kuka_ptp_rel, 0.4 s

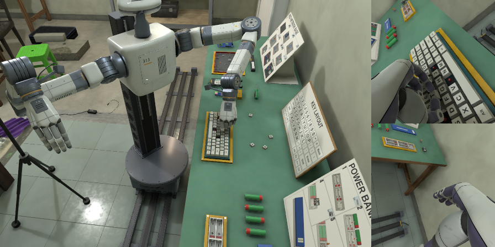R joints -44 84 91 104 92 -100 9, 383 -523 310, 0 0 -100, 100 0 0, 96, tips 15 -12 123, 21 106 124, 4 106 125, -13 107 122, -28 104 102. L joints 108 49 -123 119 69 -34 35, 494 118 27, 0 0 -100, -68 73 0, 5, tips 18 -32 107, 18 -60 109, 6 -45 63, -10 -43 56, -22 -42 51. Torso joints 602. Camera 1094 -559 896, -58 44 -68, 62 78 -2

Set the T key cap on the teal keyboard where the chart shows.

L: PTP_REL {A1 -0.32, A2 -0.09, A3 -0.04, A4 -0.15, A5 -0.40, A6 0.15, A7 0.18}
L: GRIP(8.4)
L: SET_thumb({thumb_x -0.5, thumb_y 8.1, thumb_z 3.7})
L: SET_index({index_x -2.2, index_y -9.9, index_z 3.4})
